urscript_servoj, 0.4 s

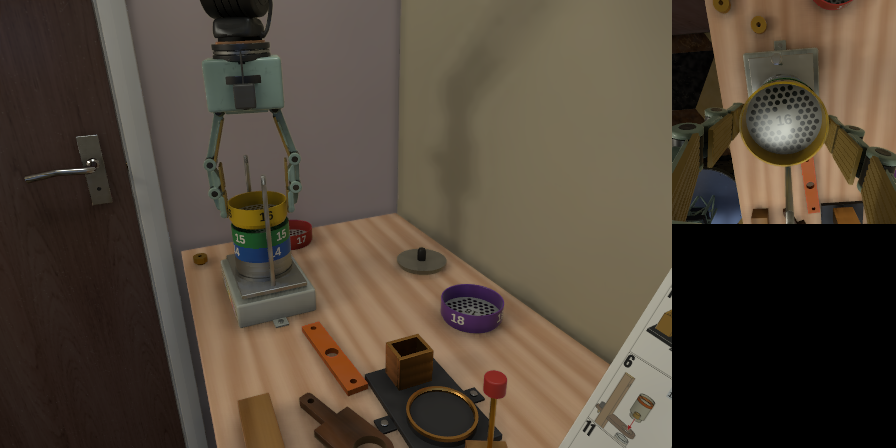R joints -56 52 82 0 46 -23, 543 750 991, 0 0 -100, 98 -20 0, 102. Torso joints 236. Camera 408 -43 1273, 31 87 -39, 94 -35 -3
servoj([-0.9718, 0.9127, 1.4329, -0.0028, 0.7989, -0.3933])
rq_move(108)
set_torso([0.236])

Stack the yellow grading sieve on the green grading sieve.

servoj([-0.9714, 0.9177, 1.4314, -0.0008, 0.7951, -0.3946])
rq_move(115)
